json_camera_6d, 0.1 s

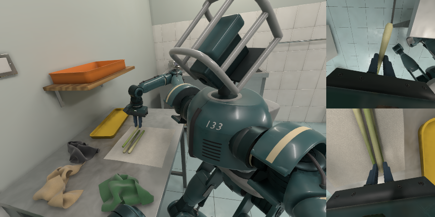R -146 97 889, -1 90 44, -96 -13 25, 15. L -31 348 270, 10 90 42, 41 -42 80, 15. Base. Camera 1330, -10 -90 -42
{"right": {"position": [-0.146, 0.097, 0.889], "rotation": [-0.281, 0.422, -0.862, -0.960, -0.134, 0.247], "gripper": 0.015}, "left": {"position": [-0.031, 0.348, 0.270], "rotation": [-0.904, -0.094, 0.416, 0.415, -0.424, 0.805], "gripper": 0.015}, "base": [0.000, 0.000, 0.000]}

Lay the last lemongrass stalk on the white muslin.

{"right": {"position": [-0.141, 0.106, 0.894], "rotation": [-0.282, 0.420, -0.862, -0.959, -0.088, 0.271], "gripper": 0.010}, "left": {"position": [-0.031, 0.347, 0.270], "rotation": [-0.904, -0.094, 0.416, 0.415, -0.424, 0.805], "gripper": 0.010}, "base": [0.000, 0.000, 0.000]}
